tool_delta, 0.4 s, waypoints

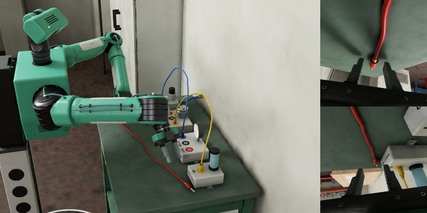R 59 1017 1406, 35 74 -57, 86 -1 52, 42. L -253 1082 1889, -34 77 54, -84 0 -54, 42. Base. Camera 1103, 0 48 88, 100 0 0

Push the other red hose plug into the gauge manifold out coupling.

R500500500 L502500504502500500500 B500500500
